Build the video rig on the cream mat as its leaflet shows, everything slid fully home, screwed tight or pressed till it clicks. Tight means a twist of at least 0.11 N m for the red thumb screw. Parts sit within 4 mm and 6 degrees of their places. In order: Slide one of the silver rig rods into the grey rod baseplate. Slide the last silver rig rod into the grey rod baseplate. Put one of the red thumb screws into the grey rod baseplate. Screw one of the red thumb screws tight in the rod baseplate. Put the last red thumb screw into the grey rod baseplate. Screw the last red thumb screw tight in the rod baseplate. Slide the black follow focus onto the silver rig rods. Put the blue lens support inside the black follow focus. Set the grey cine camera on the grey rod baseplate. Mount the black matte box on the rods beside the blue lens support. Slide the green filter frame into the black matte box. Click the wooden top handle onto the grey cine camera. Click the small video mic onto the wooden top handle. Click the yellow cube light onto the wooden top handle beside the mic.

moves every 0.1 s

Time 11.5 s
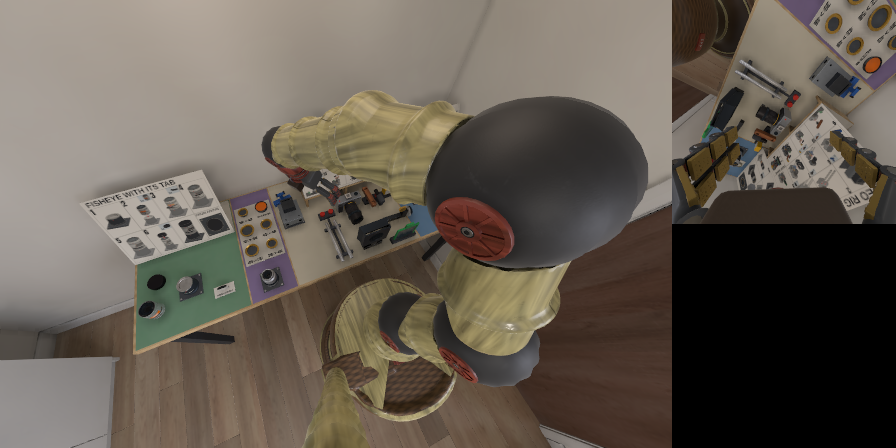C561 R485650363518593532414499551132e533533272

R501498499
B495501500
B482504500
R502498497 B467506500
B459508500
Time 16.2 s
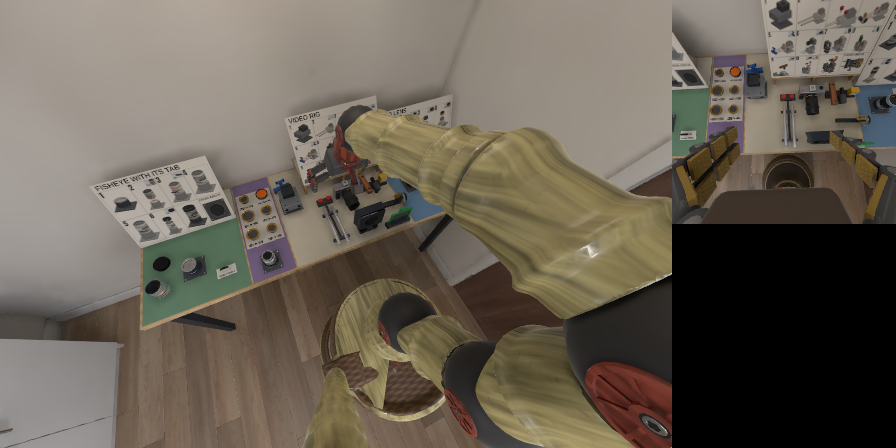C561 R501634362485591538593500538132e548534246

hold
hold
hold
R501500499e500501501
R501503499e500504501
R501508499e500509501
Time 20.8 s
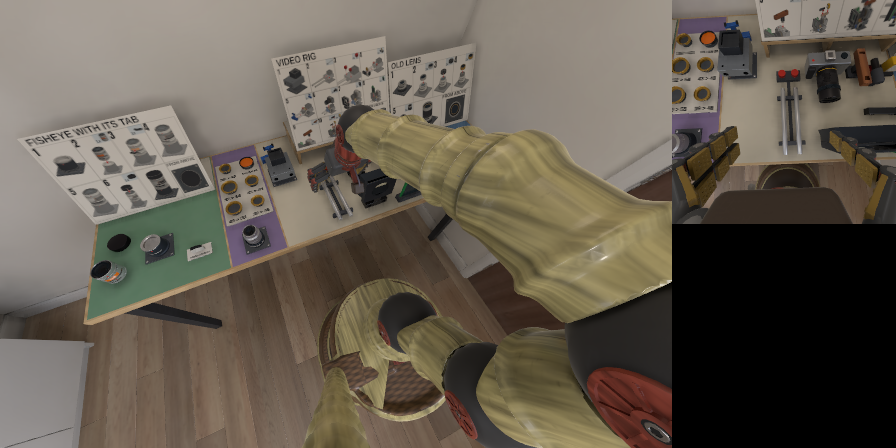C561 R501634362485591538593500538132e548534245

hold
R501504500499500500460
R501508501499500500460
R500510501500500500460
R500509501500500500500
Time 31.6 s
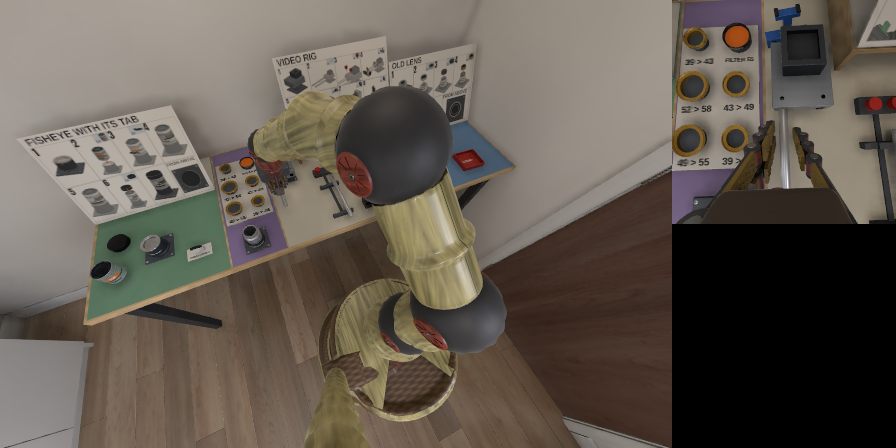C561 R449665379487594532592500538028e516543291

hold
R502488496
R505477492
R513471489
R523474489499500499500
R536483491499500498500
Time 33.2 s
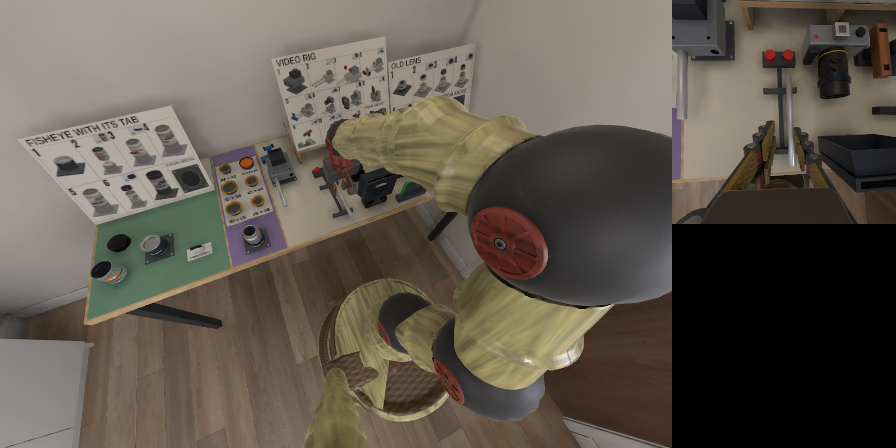C561 R505655370496596528592492538028e539534267

R509514503
R502509503
R500502501500500499500
R501498499
hold
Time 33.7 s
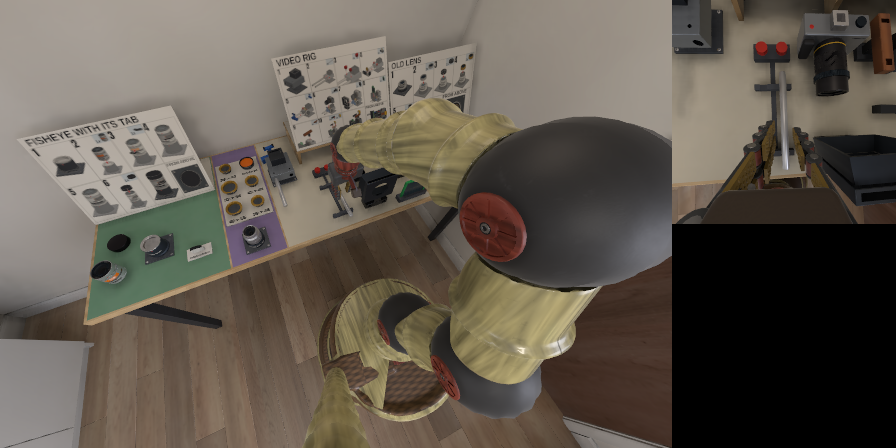C561 R507659370498596528592491538028e539535269

hold
hold
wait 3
R501507501
R501517504
R500523506
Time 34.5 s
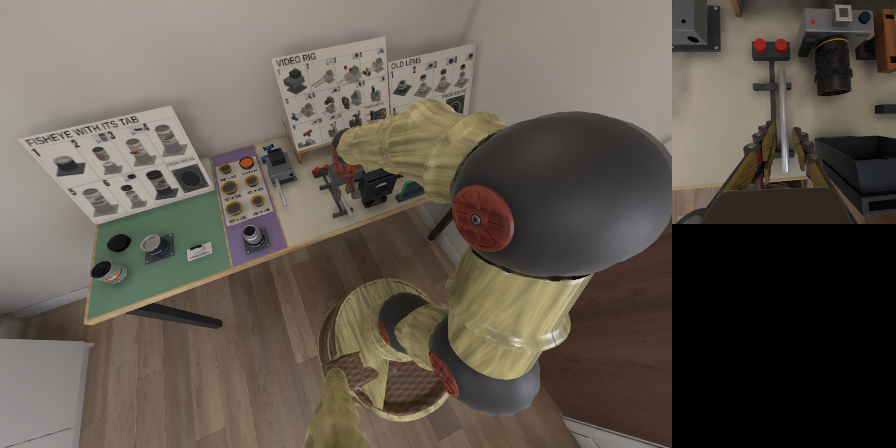C561 R507663372498596528592491538028e538536273

R500523506
R501518504
R501513502
R501505501
hold
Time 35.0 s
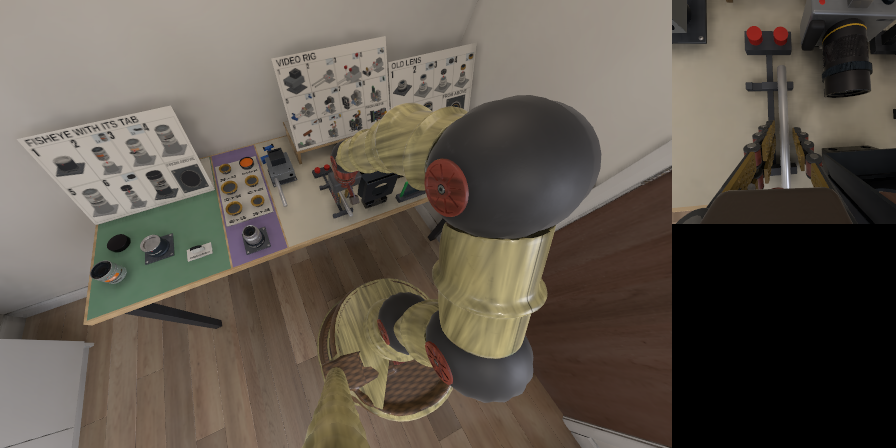C561 R507672374498596528592491538028e535538279

R501499499
R501499499500500500472
hold
hold
hold
hold
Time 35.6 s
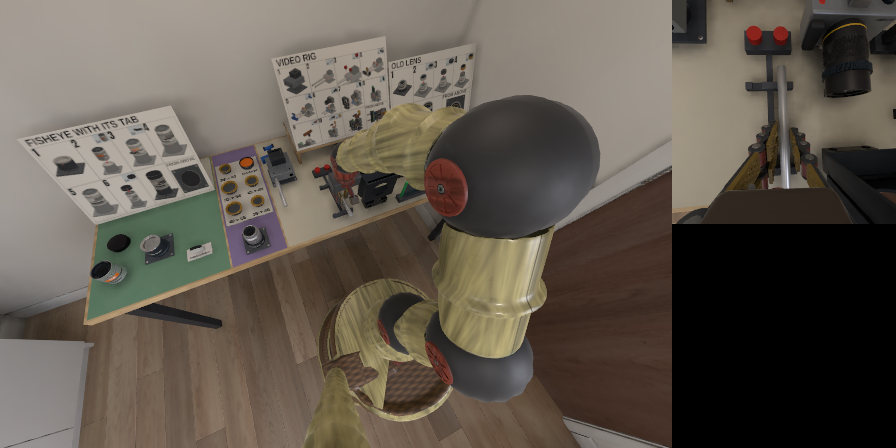C561 R507672374498596528592491538015e535538280

hold
hold
hold
hold
hold
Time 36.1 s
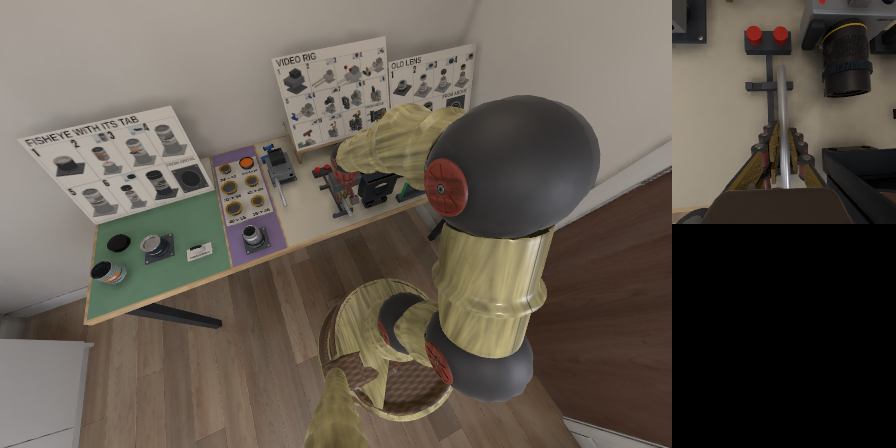C561 R507672374498596528592491538014e535538280

R501490499
R499481499
R489478496500500501500
R477482493499500502500
R465490490499500502500
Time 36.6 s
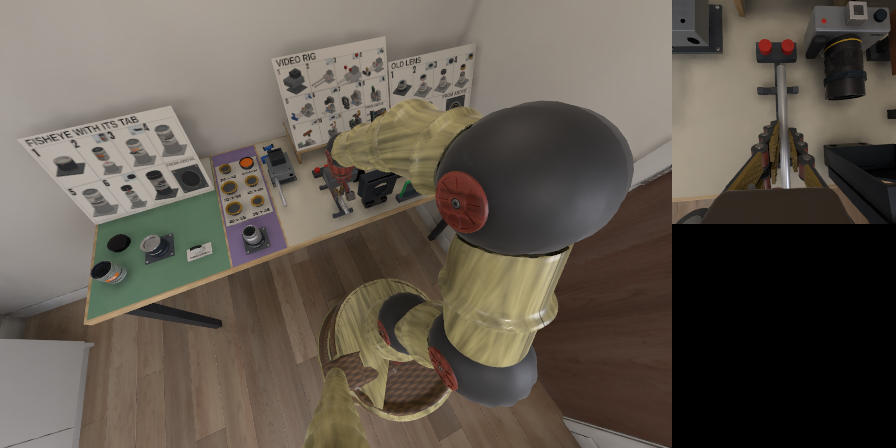C561 R503666373497596528592492538014e536536275

R457496488499500503500
R453498487499500504500
R454498487498500505500
R459498488
R466498491499499504500
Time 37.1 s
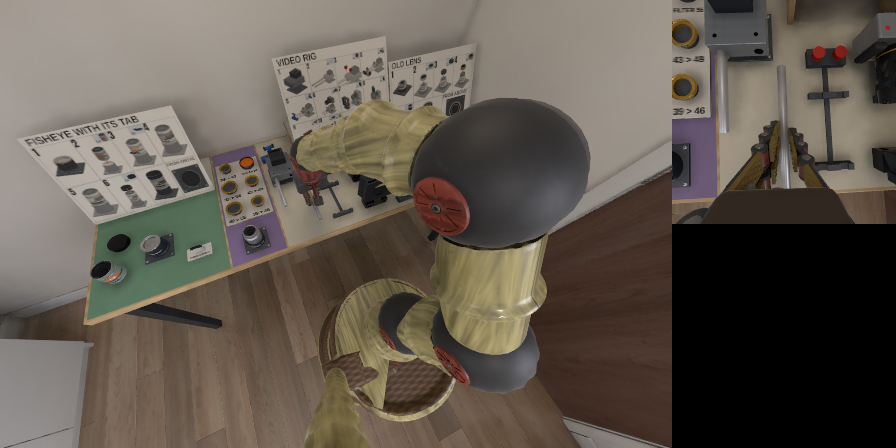C561 R478664366493596525592497538014e531537277

R476498498499499503500
R487498506
R495498506
hold
hold
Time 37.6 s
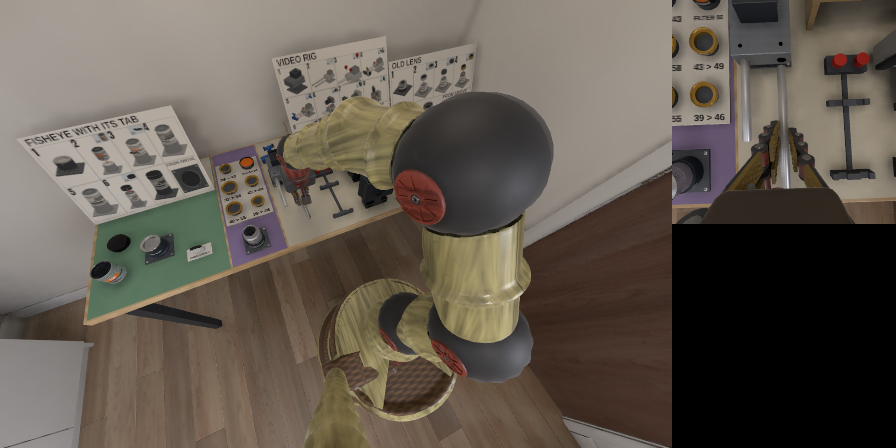C561 R470664366490597524592500539014e528537280

hold
hold
hold
hold
R501498500
hold
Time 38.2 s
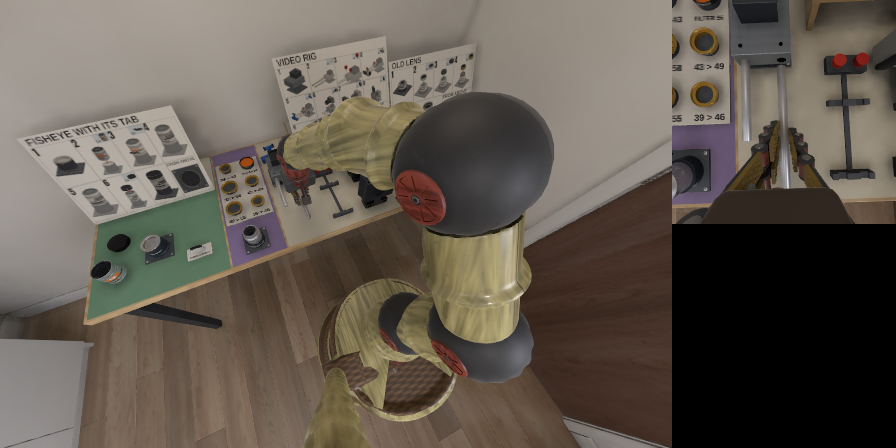C561 R470664367490596524592500539014e528537280

hold
hold
R499498504
R498498509500501501500
R497499510
R498499508
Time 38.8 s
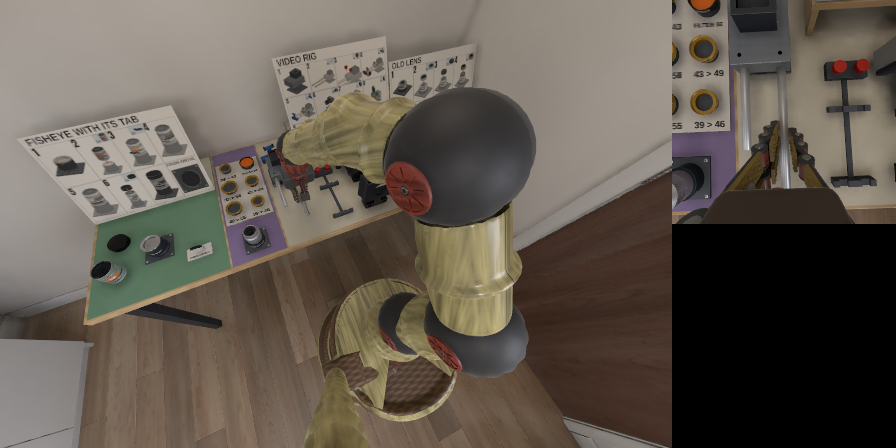C561 R469664370490597524592500538014e527538283

R499498504
hold
hold
hold
hold
R498498508
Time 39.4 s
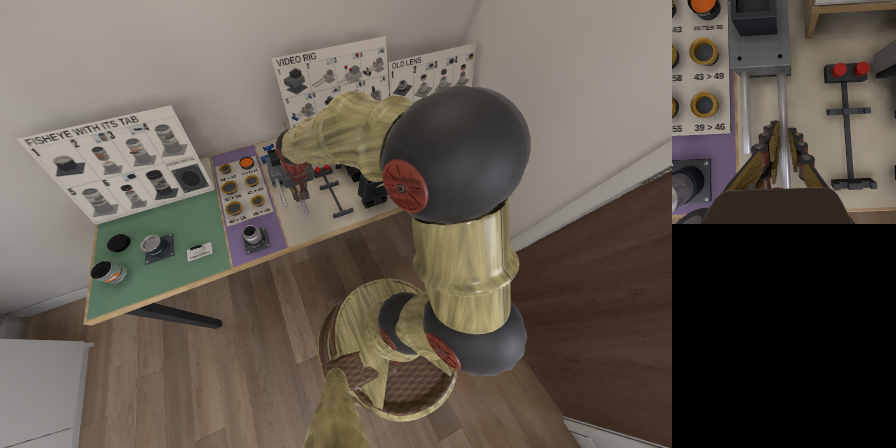C561 R469664371490596524593500538014e526538283

R494498516
R492498522
R492498522
R493498520
R494498518
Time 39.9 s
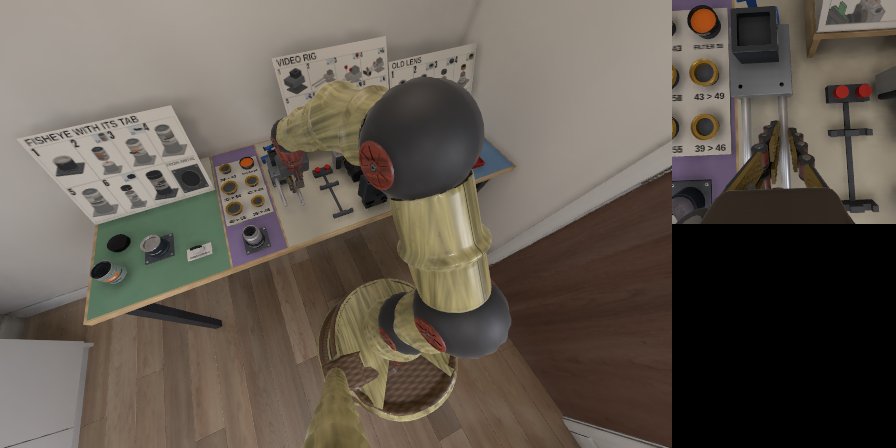C561 R464664381490597524593500538014e521541292

R496498513
R497498508
R499498504
hold
R500498502
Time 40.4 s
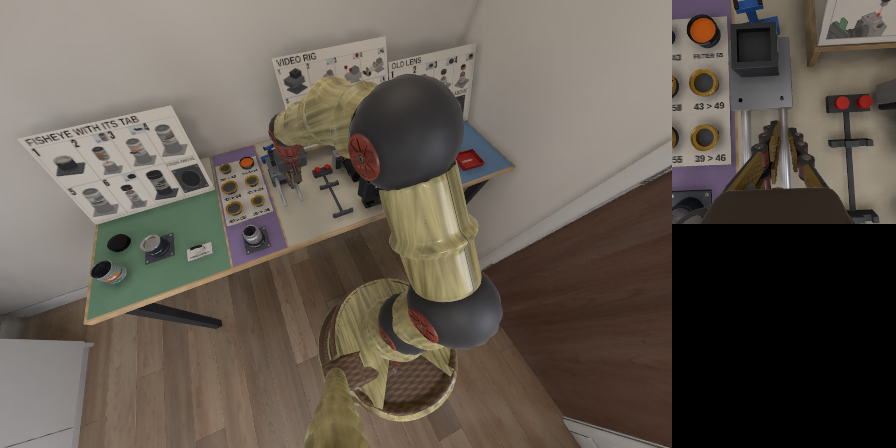C561 R463664386490597524593500538014e519542295

hold
hold
R500498501
R501499500501500500514
hold
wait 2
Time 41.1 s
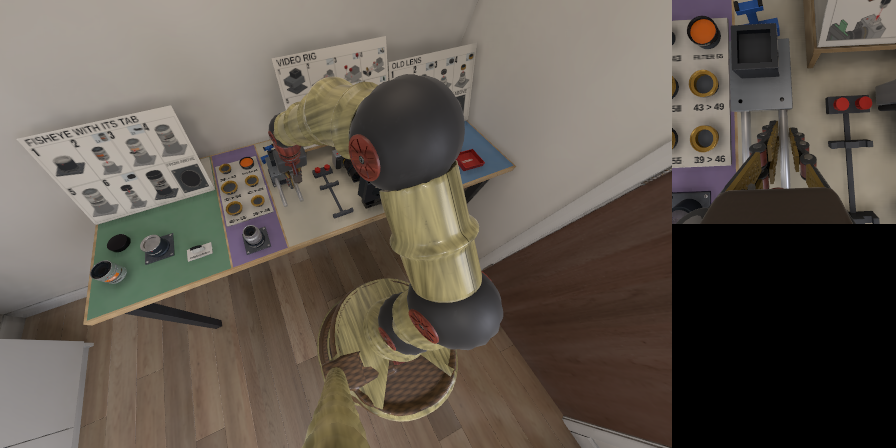C561 R463664385490596524593500538017e520542295

hold
hold
hold
hold
hold
R502487496
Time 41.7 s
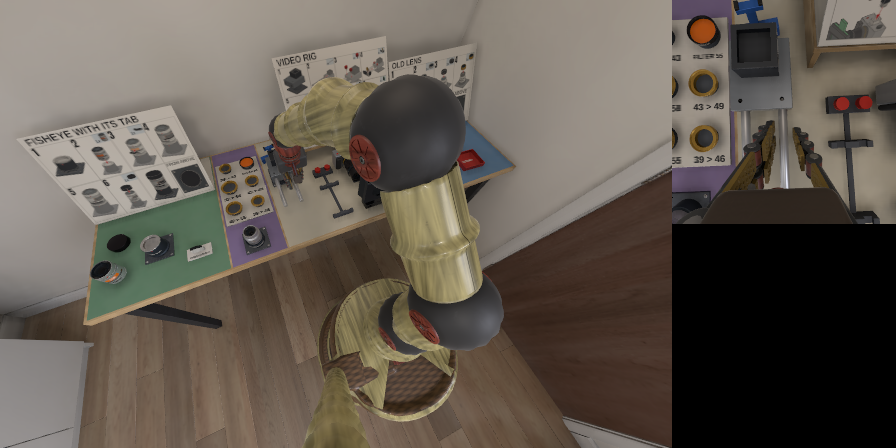C561 R463664385490596524593500538028e520542294

R504475494500498500508
R507469497499492500500
R511474502498484499500
R512484510497476498500
R513494516496470496500
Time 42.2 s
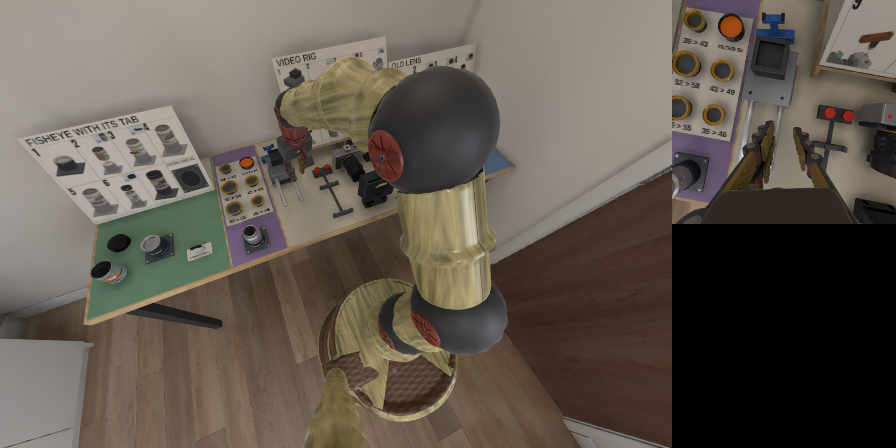C561 R467652386487597520582499558029e524539292

R514499518496468496500
R514500517497468496500
R515498516498468495500
R515497516498468495500
R515498517499468495500
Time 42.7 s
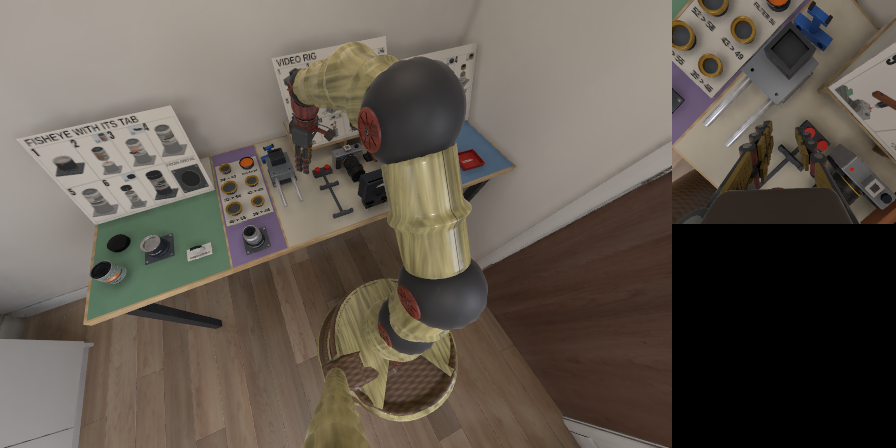C561 R475652396489599504528499596036e523543303

R515499517500468495500
R514499517500468494500
R514499517501468494500
R513502515501471495500
R512505513501475496500
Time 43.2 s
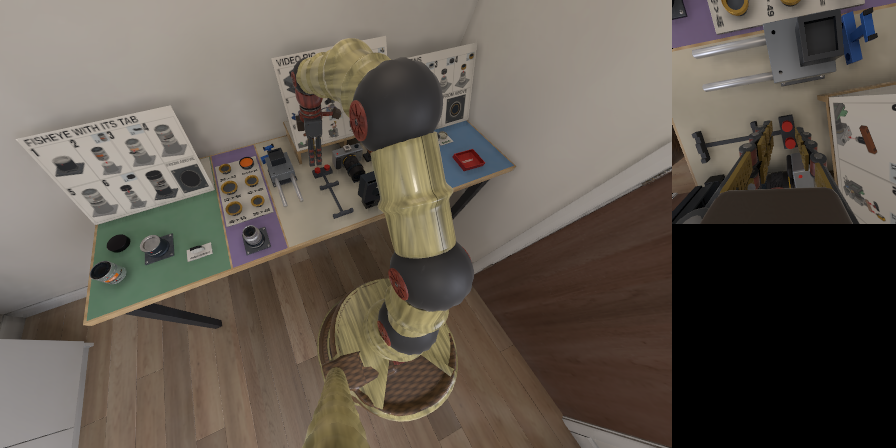C561 R481653404497600501475498597036e521547312

R508511507501485498500
R504514502501495499500
R501510499
hold
hold
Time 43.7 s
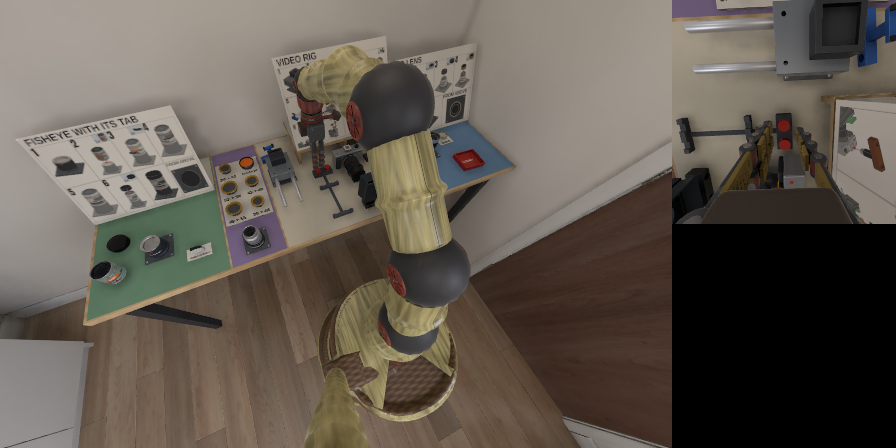C561 R483659406500600501462499592036e520549315

hold
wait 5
R502511500
R502523500
R502526500
R501519500
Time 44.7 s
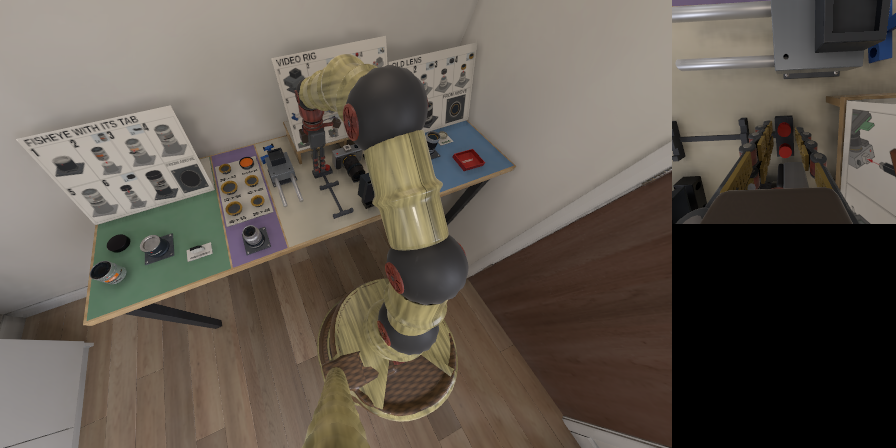C561 R483666406500600501462499593036e519552318

R501509499
hold
hold
R501499500500499500464
R501499500
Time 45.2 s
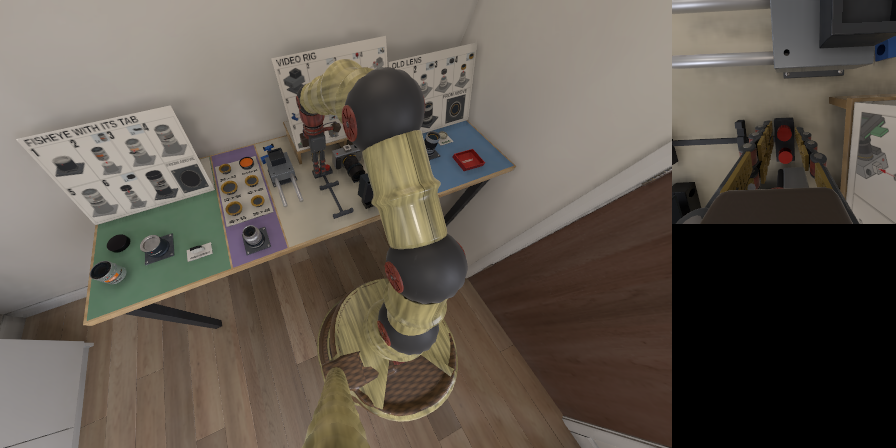C561 R483670407500600501462499592036e518553319

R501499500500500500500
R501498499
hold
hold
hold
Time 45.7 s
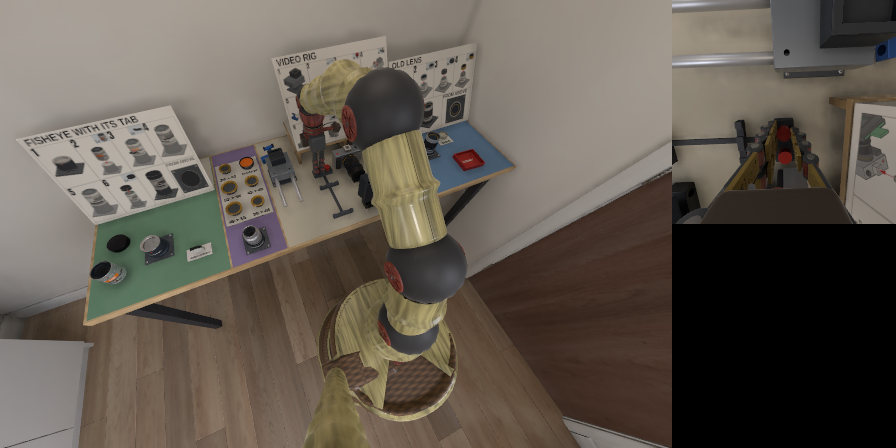C561 R483670407500600501462499592021e518553319

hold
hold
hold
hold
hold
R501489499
